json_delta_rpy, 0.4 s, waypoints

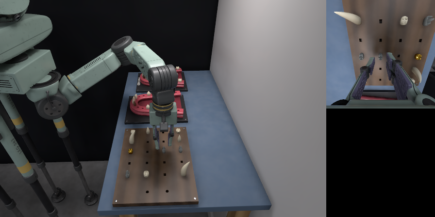R 690 -101 54, 0 0 -100, -99 -17 0, 30. Camera 770 -622 584, -12 80 -59, 99 14 -1

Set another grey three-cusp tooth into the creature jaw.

{"arm": {"position": {"x": 1.1, "y": 1.0, "z": -32.7}}}
